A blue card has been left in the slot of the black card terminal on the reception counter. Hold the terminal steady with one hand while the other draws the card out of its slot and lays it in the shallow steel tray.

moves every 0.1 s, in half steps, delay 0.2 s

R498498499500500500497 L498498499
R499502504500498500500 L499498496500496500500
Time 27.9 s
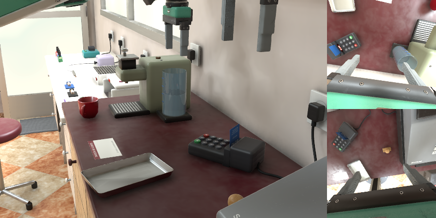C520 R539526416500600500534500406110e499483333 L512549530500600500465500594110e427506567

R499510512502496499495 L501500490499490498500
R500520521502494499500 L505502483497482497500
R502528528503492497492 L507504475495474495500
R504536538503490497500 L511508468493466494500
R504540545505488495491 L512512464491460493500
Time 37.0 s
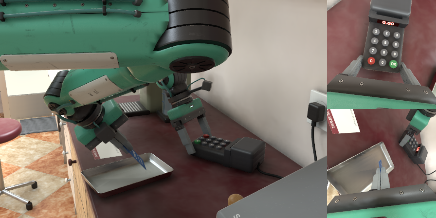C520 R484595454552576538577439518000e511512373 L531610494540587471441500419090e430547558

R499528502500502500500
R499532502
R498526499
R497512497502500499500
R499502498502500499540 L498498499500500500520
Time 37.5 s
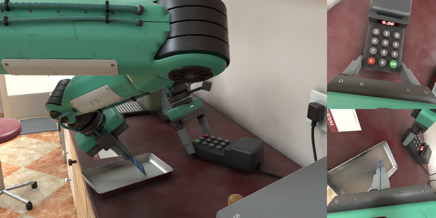C520 R484601455552576538577439517000e511516375 L531610494540587471441500419090e430547558

R499500498500500500540
R498500499500500500540
R498498499500500500540
R498498499500500500540
R498498499500500500537
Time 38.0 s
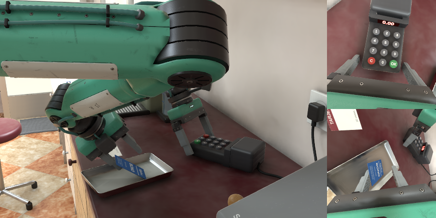C520 R484602455553576538577438517063e511518375 L531610494540587471441500419110e430548558

hold
hold
R497498497 L499496498
R485500496 L496484499
R475498493 L493466502
R473478492 L490448505
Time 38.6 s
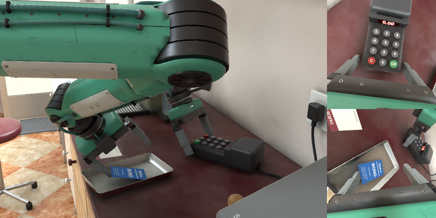C520 R484602455553576538577438517110e511518375 L531610494540587471441500419110e430547558

R479452494 L488436505
R487428496 L488426507e498460516
R490414497 L488422507
R492412498 L490424507
R495420496 L489434503
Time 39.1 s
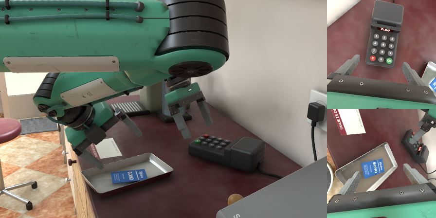C520 R479593454553576538577438517110e511513376 L529597496540587471441500419110e429541562

R497438497 L491448504
R497458497 L495464503
R498478499 L496482499
hold
hold
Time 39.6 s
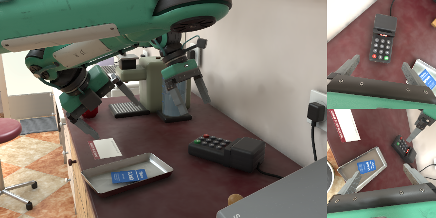C520 R477575453552576538577438517110e510499373 L527582497540587471441500419110e427534565

hold
hold
hold
hold
hold
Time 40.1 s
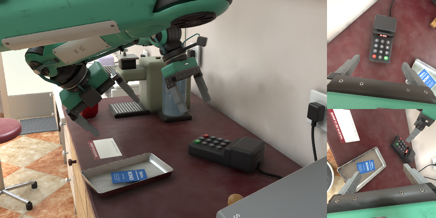C520 R477574454553576538577438517110e510498373 L526581497540587471441500419110e427533565

hold
hold
hold
hold
hold
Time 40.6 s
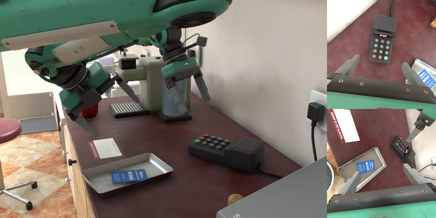C520 R477574454553576538577438517110e510498373 L526581497540587471441500419110e427533565

done
